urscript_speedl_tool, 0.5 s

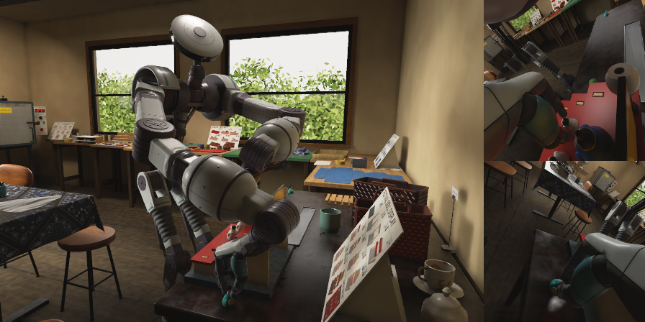R -26 455 757, -5 100 4, -73 -6 68, 0, tips 21 43 153, 24 73 154, 9 55 82. L 25 337 1040, -2 100 3, 32 3 -95, 10, tips 21 -37 153, 23 -80 154, 9 -54 92. Base. Camera 496, 0 15 99, 100 -1 0

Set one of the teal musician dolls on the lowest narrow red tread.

speedl(in_tool([0.018, 0.006, -0.043, 0.00, -0.01, 0.23]), a=5) # right
rq_move(255) # right
set_thumb([0.003, 0.001, 0.000]) # right
set_index([0.000, 0.000, 0.000]) # right
set_middle([0.000, 0.002, -0.003]) # right
speedl(in_tool([0.020, -0.019, -0.061, -0.02, -0.01, -0.09]), a=5) # left
rq_move(217) # left
set_thumb([0.000, 0.013, 0.000]) # left
set_index([-0.001, -0.011, 0.000]) # left
set_middle([0.000, 0.000, 0.000]) # left
set_base([0.000, 0.000, 0.000])
